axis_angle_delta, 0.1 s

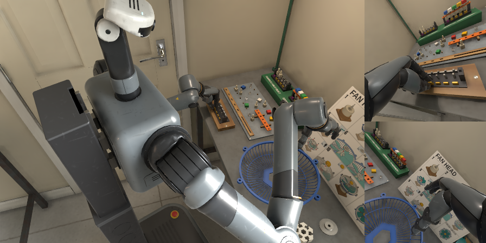R 560 -233 193, 0 0 -100, 100 0 0, 96, tips 17 -13 122, 29 106 123, 6 107 125, -18 107 121. L 478 220 39, 12 -7 -99, -97 -24 -10, 0, tips 17 -39 124, 24 -54 125, 6 -45 67, -13 -41 59. Base. Camera -68 -530 897, 31 62 -72, 86 -51 -7

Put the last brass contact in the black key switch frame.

right position: 0.0 0.0 0.0
left position: 0.0 0.0 0.0; rotation: 0.52 -0.74 -0.43 0.6; thumb: 0.2 -0.6 -0.2; index: 0.0 0.7 -0.2; middle: 0.0 0.0 0.0; ring: 0.0 0.0 0.1
base: 0.0 0.0 0.0
